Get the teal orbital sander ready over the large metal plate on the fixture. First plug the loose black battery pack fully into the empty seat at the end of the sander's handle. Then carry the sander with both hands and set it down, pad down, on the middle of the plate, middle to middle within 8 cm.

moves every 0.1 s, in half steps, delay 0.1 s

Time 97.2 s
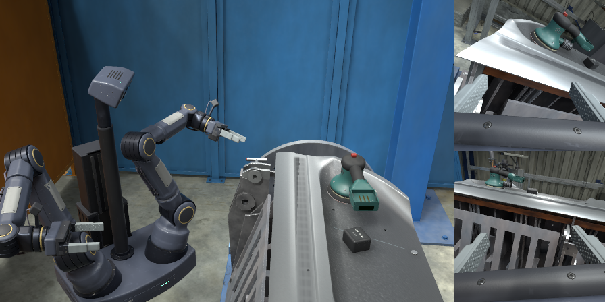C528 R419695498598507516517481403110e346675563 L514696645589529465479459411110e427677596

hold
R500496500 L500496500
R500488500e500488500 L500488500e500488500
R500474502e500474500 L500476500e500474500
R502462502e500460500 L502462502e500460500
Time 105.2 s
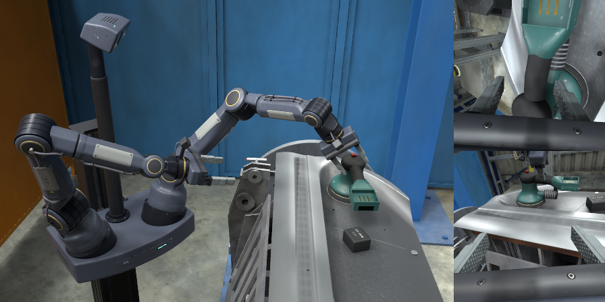C528 R501680558592524531531506405110e377634524 L602687573558581504419558507066e512652624

L512536499
L510530501
L510526501
L508522501
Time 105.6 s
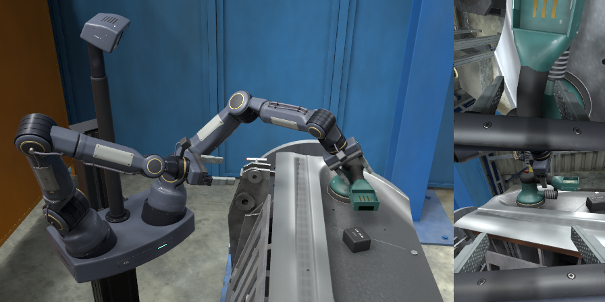C528 R501680558592524531531506405110e377634524 L605695572558581504419558507066e514654624

L504512502
L500504502
hold
L496496500500500502460
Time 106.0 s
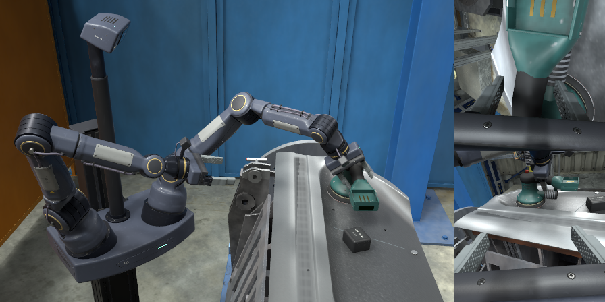C528 R501680558592524531531506405110e377634524 L607699572558581504419558507066e516655624

L496496500500500502460
L496498500500500500460
hold
L496496502500500500471
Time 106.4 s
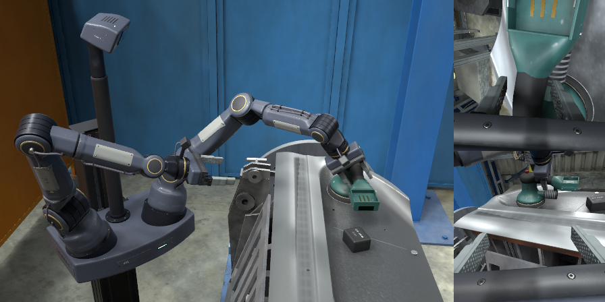C528 R501680558592524531531506405110e377634524 L607699572558582504418557507051e516656624

hold
hold
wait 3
L492490503496508500500
L485486507490520501500e491494537
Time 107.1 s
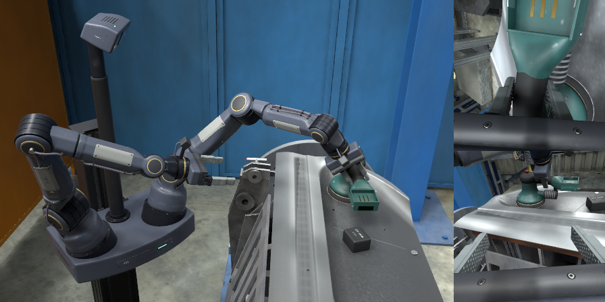C528 R501680558592524531531506405110e377634524 L607699572558582504418557507038e516656624

L479480510488528503500
L475478512490534505500
L473482508493538505500
L474486504498540502500
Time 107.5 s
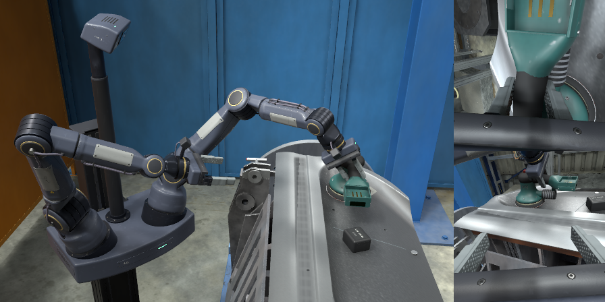C528 R501680558592524531531506405110e377634524 L604697574555583488419556518038e513654633

L474490504498540502500
L473488508500540502500
L475490510500540502500e499510534
L477490510500540500500e501514532
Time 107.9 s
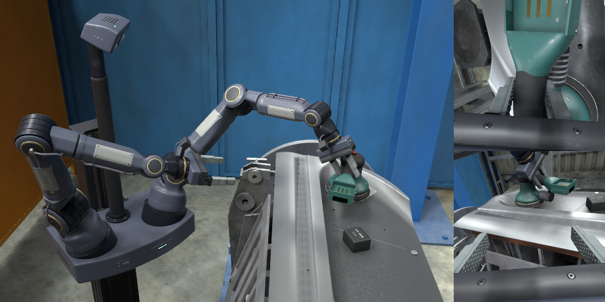C528 R501680558592524531531506405110e377634524 L599697575547584473426554540038e510653640

L477490512500540500500e503516528
L479490514500540502500
L480490516500538502500
L482492518500538500500
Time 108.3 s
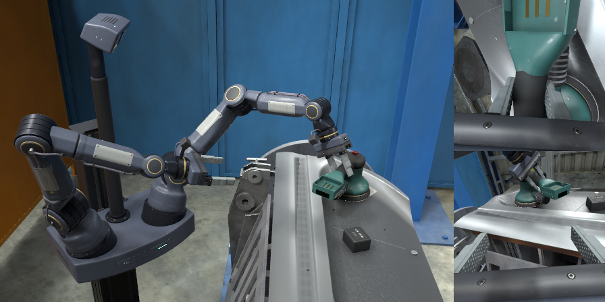C528 R501680558592524531531506405110e377634524 L594696577536585460439553559037e511656646

L482494520500538500500
L482494520502538500500
L480500516502534496500
L481502514503532494500
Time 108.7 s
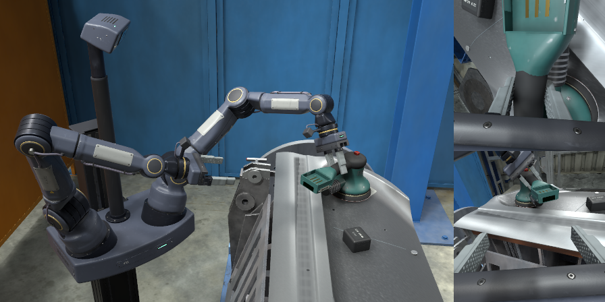C528 R501680558592524531531506405110e377634524 L591696580523585453457552574037e512660650

L485502513503524494500
L489500509502516496500
L491500505502508496500
hold
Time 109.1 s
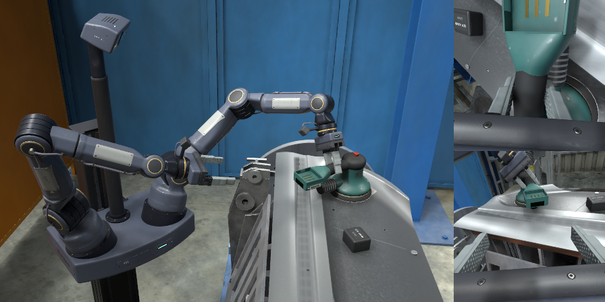C528 R501680558592524531531506405110e377634524 L588697582517585450472552580037e513662652

L496500502502502498500
L496500502
hold
L496500502502500498529
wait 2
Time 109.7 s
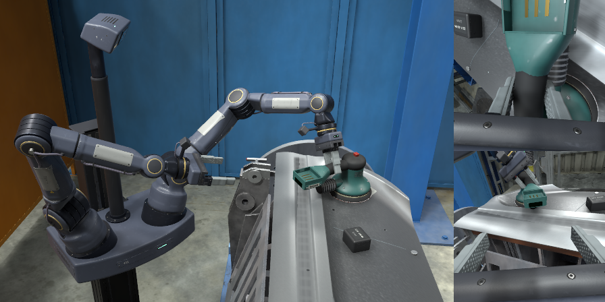C528 R501680558592524531531506405110e377634524 L588697582517585450474553581037e512662652

hold
hold
hold
L496492502
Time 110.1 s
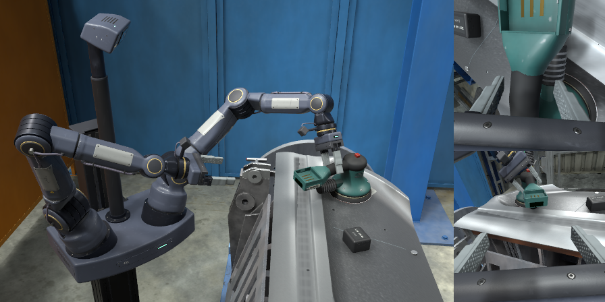C528 R501680558592524531531506405110e377634524 L588697583517585451474552581066e512662652

L493466507e502500498
L493434511500500500518
L491406515500498502500
L489396509498494504500
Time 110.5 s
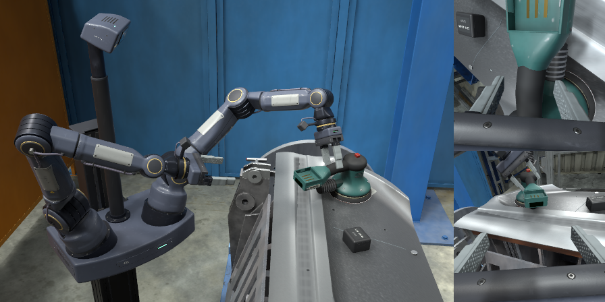C528 R501680558592524531530506405110e377634524 L587691584517585451474552582066e512661651

L493424487493486511500
L497462462490476517500
L503490446490470521500
L503498444490468521500
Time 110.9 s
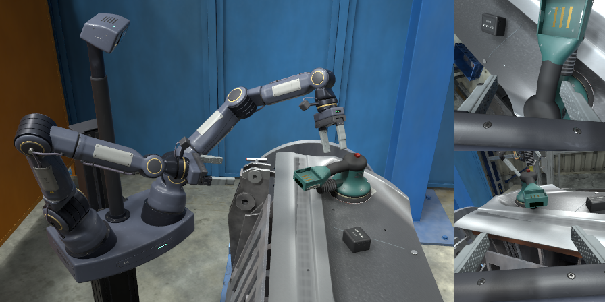C528 R501680558592524531530506405110e377634524 L587676582515585449463553576084e513658643

L501500444488468523500
L501498444488468523500
L501502444488468521500
L501504446490468521500
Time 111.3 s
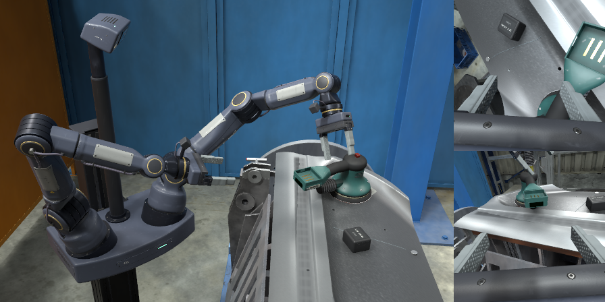C528 R501680558592524531530506405110e377634524 L588676570513583446438549561084e517659636

L501506446490470521500
L501508444488470521500e516516473
L503514444488468521500
L503518446488468521500
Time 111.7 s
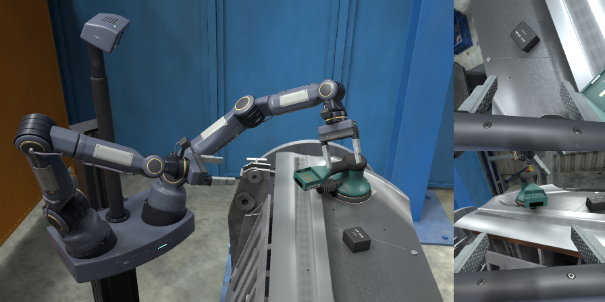C528 R501680558592524531530506405110e377634524 L589678558513581443419542541084e520661629

L501524446488468521500
L501528446488468521500
L501530444490470521500
L503532446490470521500
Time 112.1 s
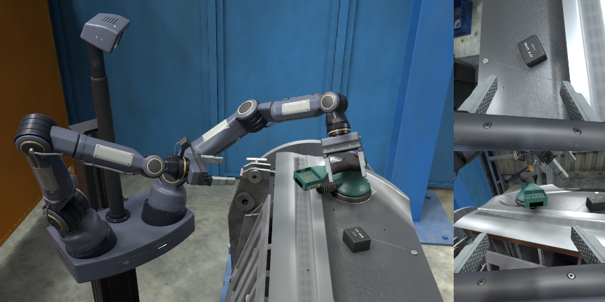C528 R501680558592524531530506405110e377634524 L590683547514579440406530518084e522664626

L503534444488468521500
L503536446488468521500
L503534446488470521500
L503538446488470521500
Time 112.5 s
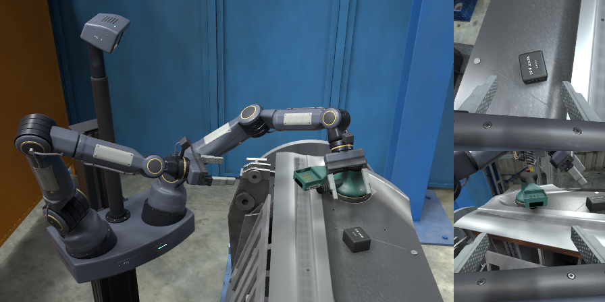C528 R501680558592524531530506405110e377634524 L591691535515576437401515495084e524666621

L503548448490474517500e516526479
L502556454493480513500
L503554468495488508500
L502542482
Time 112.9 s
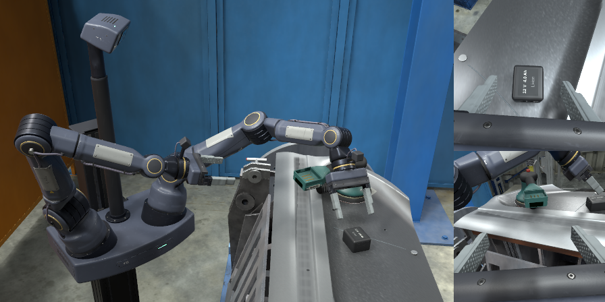C528 R501680558592524531531506405110e377634524 L592701524517574435403501476084e527671616

L499522494
hold
hold
hold
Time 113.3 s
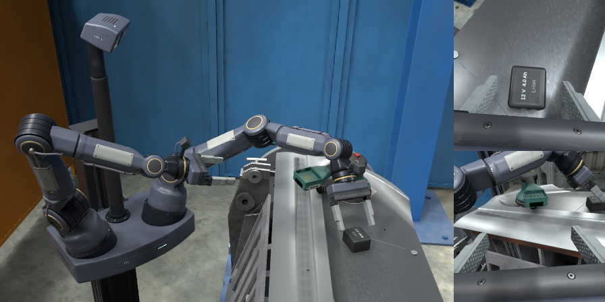C528 R501680558592524531531506405110e377634524 L593707522517574435403500474084e528673616

hold
L499518494
L501538488500500498500
L503546486
L501534490
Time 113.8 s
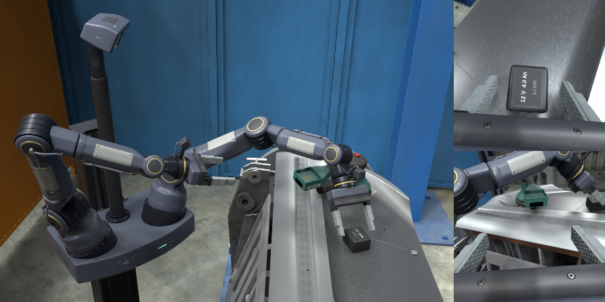C528 R501680558592524531531506405110e377634524 L593712520518574435403500474084e528675615

L499516494
hold
L496498500
L496498502500498500460
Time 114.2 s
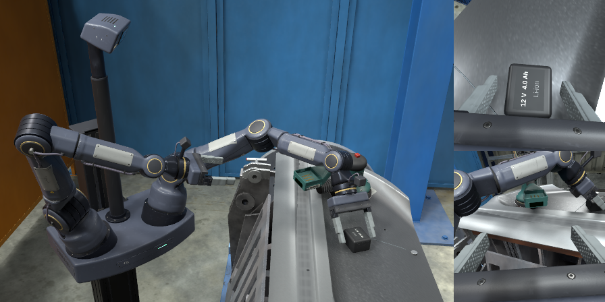C528 R501680558592524531531506405110e377634524 L594716519518574435403500474084e529676615

L498498502500498500460
L498498502500500500460
L496498500
L496498500500500500468
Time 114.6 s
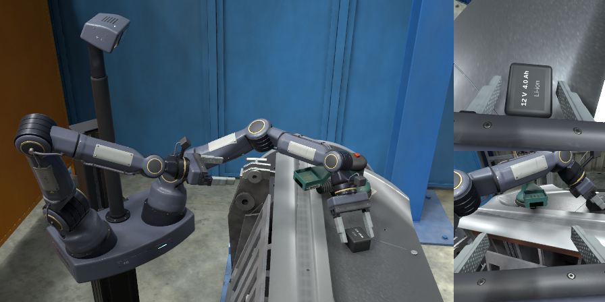C528 R501680558592524531531506405110e377634524 L594716519518574435404500473066e529676615

hold
hold
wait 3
L489470509
L480440520e487472515
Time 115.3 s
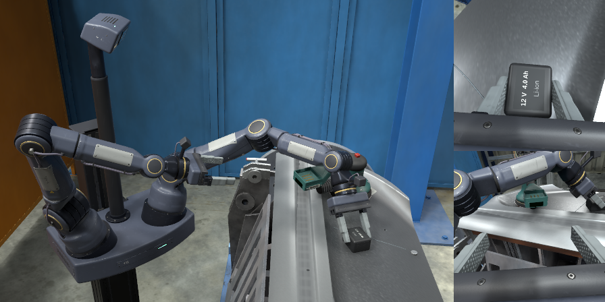C528 R501680558592524531531506405110e377634524 L594716519518574435404500473056e529676615

L473408530502498498500e480458520
R500500502500500500494 L469398535
R524506506502498500500 L467392537502498500500
R553516513 L466402543502498502500
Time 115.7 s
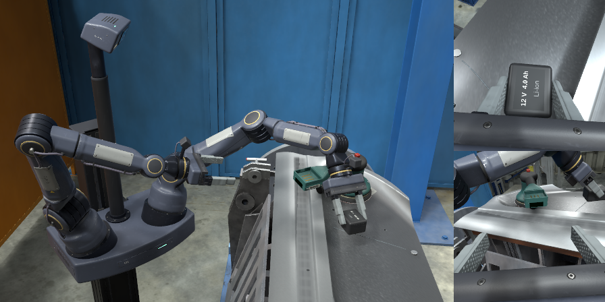C528 R502680558592524531531506405110e377634524 L589700525519575436404501472056e525668619

R581522519502496502500 L463412555502496500500
R594526523500494502500 L457426572502494500500
R596526523500494500500 L452450586504494500500e448452568
R600528523502496500500 L447466596506494501500e437452575
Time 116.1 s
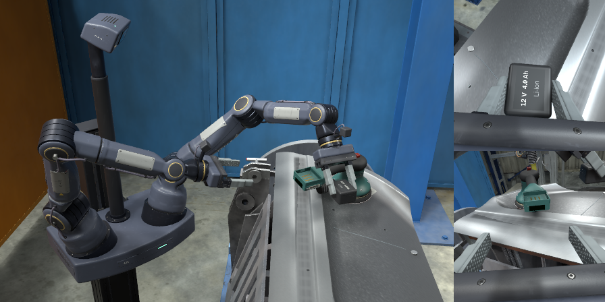C528 R517684562590525534533507406104e395638522 L583683536521576438405501469056e517657627

R602528525502496500500 L449484602506492503500e427452572
R600526523502494500500 L449490602506492503500e416450561
R589524520 L453496594506494501500e416452543
R581520513502496500500 L456496584506494501500
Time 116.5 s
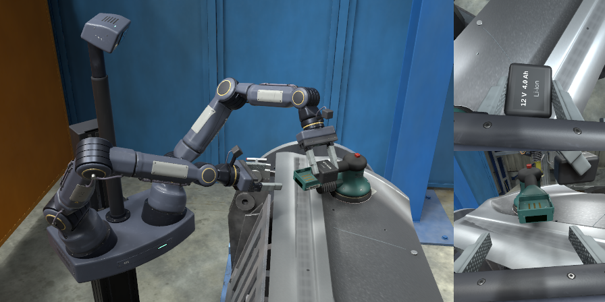C528 R538691567589526538537508408104e417651517 L573679556523578442407501464056e502647642

R561512516 L466498565504494500500
R544510502e547566490 L476498546504496500500
R520500504e522528502 L486496525
R504498502500500500500e508512501
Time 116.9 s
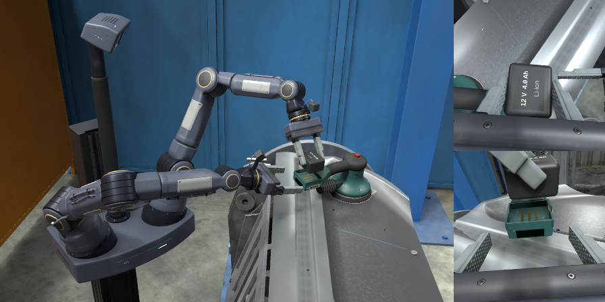C528 R553695569588526540539509408104e431668512 L567679570525580446408503461056e485638644

Re502502500
hold
L496496500
R496498500
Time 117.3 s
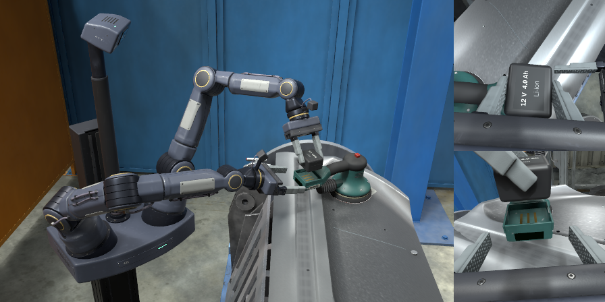C528 R554695570588526540539509408104e432669512 L566679571525580446408503461056e484637644

R508502505 L496502502498500498500
R529510515 L496508504496500496500
R542516522 L494514503497502494500
R542516522 L494516503497502492500
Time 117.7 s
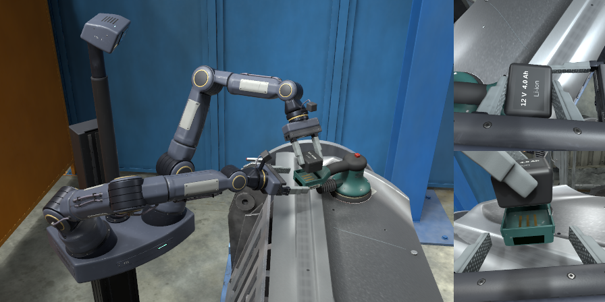C528 R558696571588526540539509408104e435672513 L566680571527579445408503461056e483637643

R536512519 L494516503497502492500
R529508517 L494512503497500494500
R521506512 L494506503
L496502504498500498500
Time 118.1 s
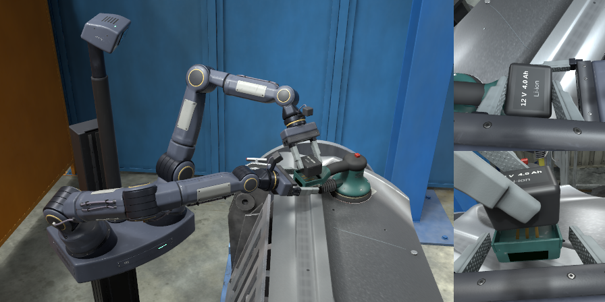C528 R566699575588526540539509409104e442681518 L566684572530576443408507461056e478634640

hold
hold
R496498502500500498460
R496498502500500498460
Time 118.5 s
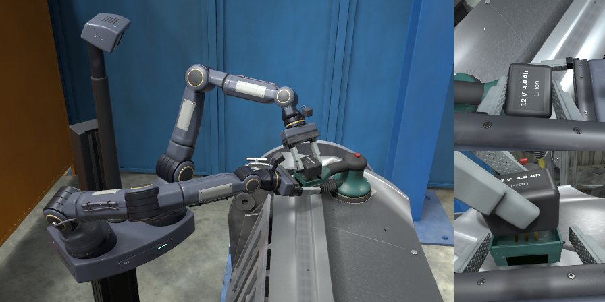C528 R567699575588526540539509408104e444682519 L566685572530576442408507462056e477634640

R496498502500500500460
hold
R496498502500500500460
R496500502500500500472
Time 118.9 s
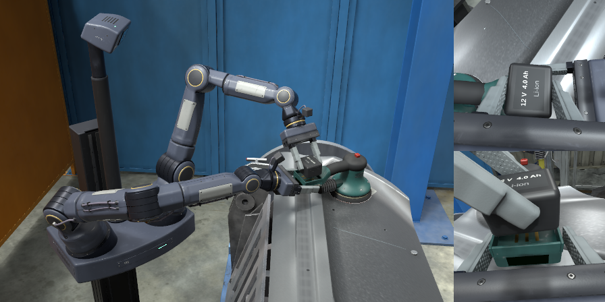C528 R567699575588526540539509408080e444682519 L566685572530576442408507462056e477634640

hold
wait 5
L494496499
hold
hold
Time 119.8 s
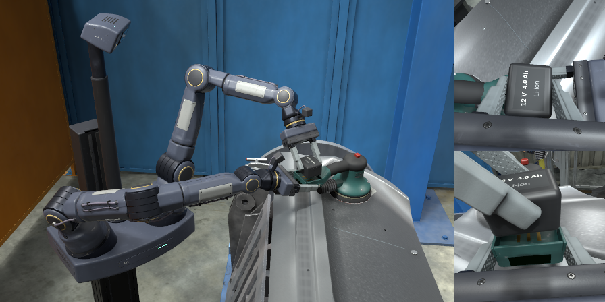C528 R567699576588526540539509408074e444682519 L566685572530576442408507462056e477634640

hold
L496502502500498498500
L498506502500498496500
L498508502
L496506502
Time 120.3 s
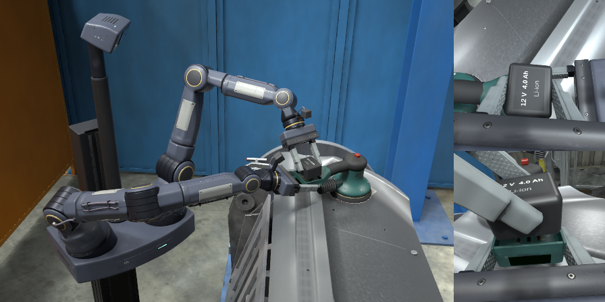C528 R567699576588526540539509408074e444682519 L566686572532576443408509461056e476633639

L492502503
L488498503
L490502503503500506500
L496506502505500512500e551532559
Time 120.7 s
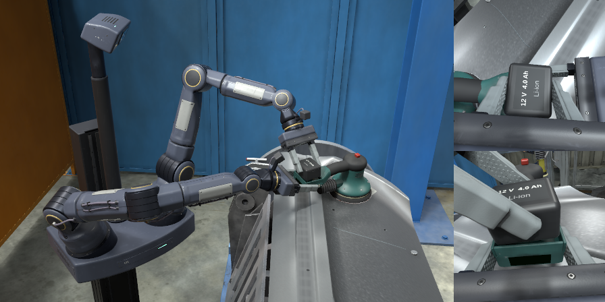C528 R567699576588526540539509408074e444682519 L565687572532576443409509461056e475632637

L500506502503498512500
L500506502501498508500
L498504502504500504500
L498504502502500502500
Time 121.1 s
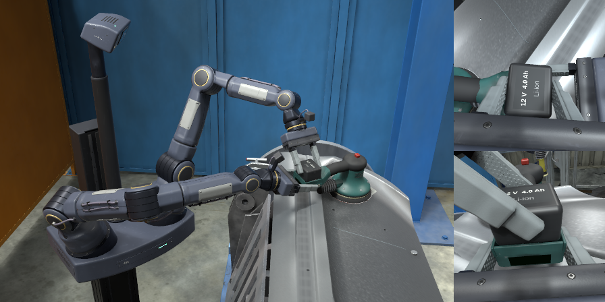C528 R566699576588526540539509409074e444682519 L566688572527579445408504460056e483637645

hold
hold
L498508502
L498514504
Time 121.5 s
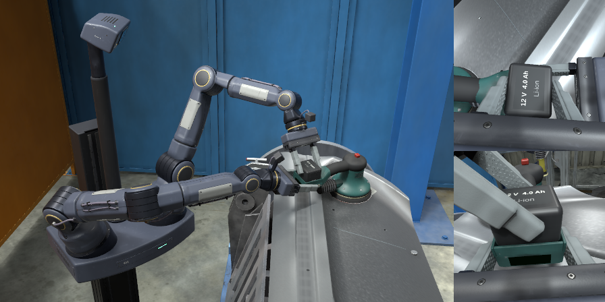C528 R566699576588526540539509409074e444682519 L566688572526579445408503460056e484638646

L498518504
L498522504e509508511
L498524504
L498520504
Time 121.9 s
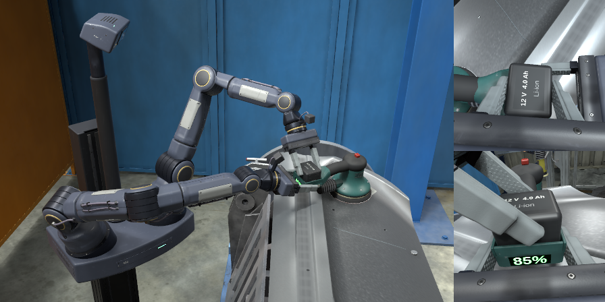C528 R566699576588525540539510409074e444683519 L566690572526579445408503460056e484638646

hold
hold
L500508504
L500500502
L500494502
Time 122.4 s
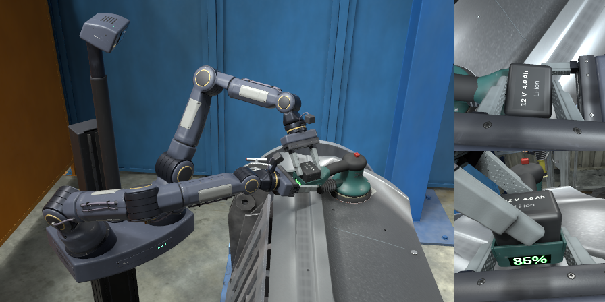C528 R566699576588525540539509409074e444683519 L566690572526579445408502460056e485638647

L498490500
L498488502
hold
hold
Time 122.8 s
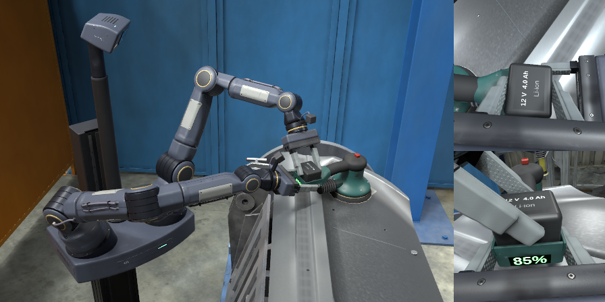C528 R567699576588526540539510409074e444682519 L566690572526580445408502460056e485638646

L494496501500500500500
hold
hold
hold
L496496502
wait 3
L496498502500500500516
hold
hold
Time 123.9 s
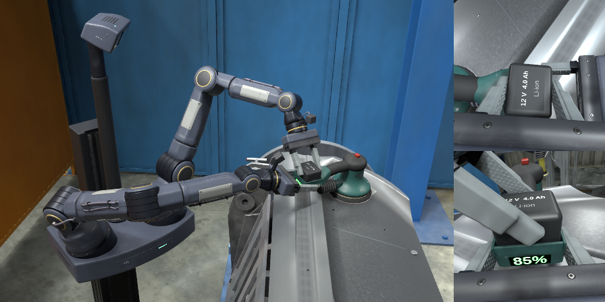C528 R567699576588526540539509409074e444682519 L566690572525580445408502460056e485638646

hold
hold
L498500502
L498492502500500498500
L502462502502502496500
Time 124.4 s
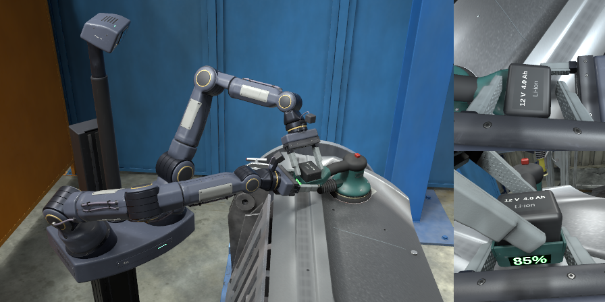C528 R567699576588526540539509409074e444682519 L566690572525580445408502461071e485638646

L504430502503508492494
L505416507505516486500
L509422511506522482500
L513448513508526479500e525516514
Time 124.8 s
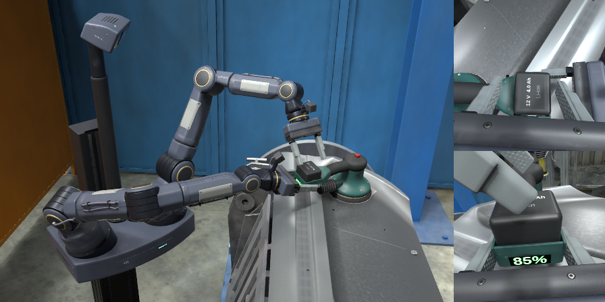C528 R567699576588526540539509409074e444682519 L567678573527579445406508466066e484638645

L517474516508528477500
L516488518508528477500
L515492515508530477500
L515490515508530477500
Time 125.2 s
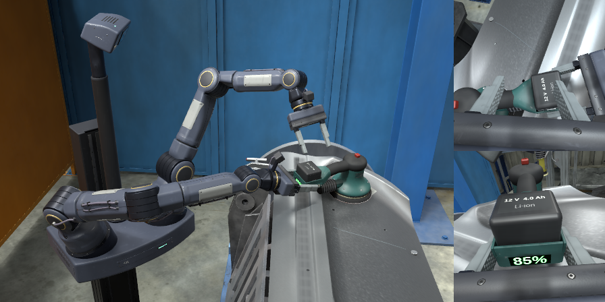C528 R567699576588526540539509409074e444682519 L571671576529578444404524485066e488640648

L515492515508530477500
L517494516508528477500
L515496515508528477500
L515500515508530475500
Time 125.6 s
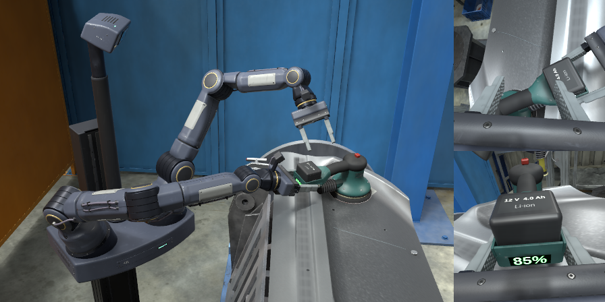C528 R567699576588526540539509409074e444682519 L575670579529577443409540507066e492644651

L515504517508528477500
L516510518508528477500e522526520
L515512515508530477500e524528522
L515518515508530477500e522526522
